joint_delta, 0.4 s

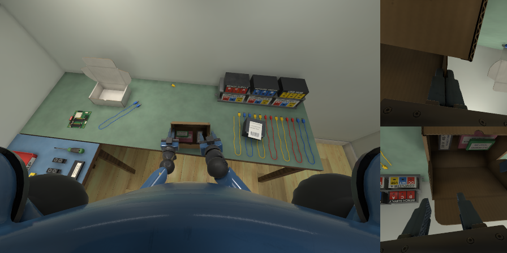R joints -41 -29 133 -35 -59 36, 396 -85 219, 83 7 -55, -14 99 -9, 48. L joints -31 -21 95 -96 -28 103, 472 105 119, 98 -3 -19, 3 100 -1, 6. Torso joints 774. Base. Head 0 62. Camera 93 -1 881, 47 0 -88, 0 -100 0

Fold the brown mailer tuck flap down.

R572652579758310045500 L499500499502497499494 B500500500
